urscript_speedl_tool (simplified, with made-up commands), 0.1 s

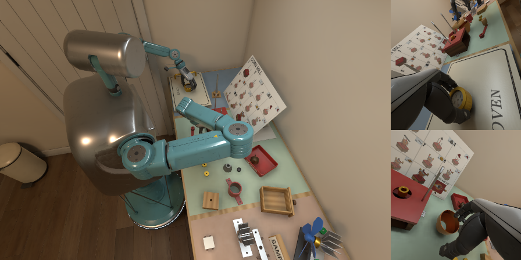R 46 758 515, 0 100 0, 98 0 -21, 72, tips 15 3 124, 21 90 125, 4 90 126. L -77 834 962, 0 100 1, -81 0 59, 51, tips 17 -13 124, 22 -79 125, 4 -79 125. Base. Camera 1666, -3 81 59, 100 4 0

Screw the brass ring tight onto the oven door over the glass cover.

right: speedl(in_tool([0.000, 0.000, 0.000, 0.00, 0.00, 0.00]), a=5)
right: rq_move(65)
right: set_thumb([0.000, 0.000, 0.000])
right: set_index([0.000, 0.000, 0.000])
right: set_middle([0.000, 0.000, 0.000])
left: speedl(in_tool([0.000, 0.000, 0.000, 0.00, -0.03, 2.00]), a=5)
left: rq_move(158)
left: set_thumb([0.000, 0.000, 0.000])
left: set_index([0.000, 0.000, 0.000])
left: set_middle([0.000, 0.000, 0.000])
set_base([0.000, 0.000, 0.00])
